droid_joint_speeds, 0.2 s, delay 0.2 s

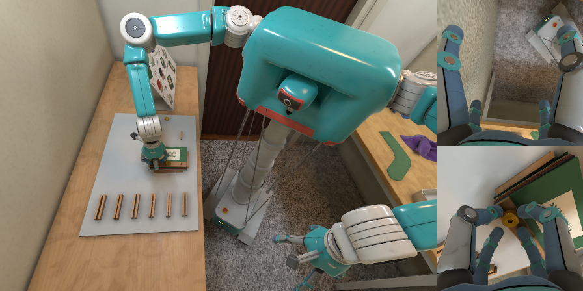R joints 61 67 -97 99 77 -51 -86, 402 -374 57, 1 0 -100, -72 70 -1, 29, tips 0 -21 123, 21 0 123, 0 21 123, -22 0 123. L joints 97 46 -94 83 -74 76 -37, 518 180 298, 0 0 -100, 0 -100 0, 126, tips 0 73 123, 73 0 123, 0 -73 123, -73 0 123. Torso joints 607. Base. Camera 714 -18 793, -57 -20 -79, -48 87 13

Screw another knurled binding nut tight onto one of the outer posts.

[0.18, 0.01, -0.24, 0.01, 0.12, 0.13, -2.17, 0.77, 0.000, 0.000, 0.000, 0.000, 0.000, 0.000, 0.000, 0.000, 0.000, 0.000, 0.000, 0.000, 0.01, 0.00, 0.00, 0.00, 0.01, 0.01, 0.00, 0.00, 0.000, 0.000, 0.000, 0.000, 0.000, 0.000, 0.000, 0.000, 0.000, 0.000, 0.000, 0.000, -0.006, 0.000, 0.000, 0.00]
